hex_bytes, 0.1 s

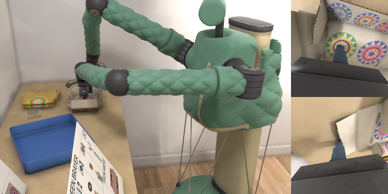R -370 801 1979, -23 96 -14, 11 -11 -99, 0. L -336 812 1701, 0 100 0, -13 0 99, 0. Base. Camera 825, 0 41 91, 100 0 0

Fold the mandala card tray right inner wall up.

7ED8627B878983080BF457FD8047FE800800800FFF800800800
